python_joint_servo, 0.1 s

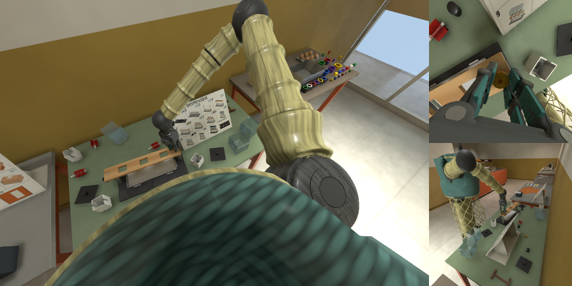R joints 107 30 45 119 -95 -52 -39, 593 -91 929, 1 0 -100, -83 -56 0, 24. Torso joints 802. Base. Head -34 57. Camera 108 -40 1636, 45 -30 -84, -56 -83 0
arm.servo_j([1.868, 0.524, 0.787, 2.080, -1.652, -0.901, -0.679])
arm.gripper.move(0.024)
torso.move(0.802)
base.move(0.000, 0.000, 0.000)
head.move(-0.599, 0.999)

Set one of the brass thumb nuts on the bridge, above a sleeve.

arm.servo_j([1.863, 0.521, 0.784, 2.079, -1.661, -0.896, -0.673])
arm.gripper.move(0.014)
head.move(-0.597, 0.999)
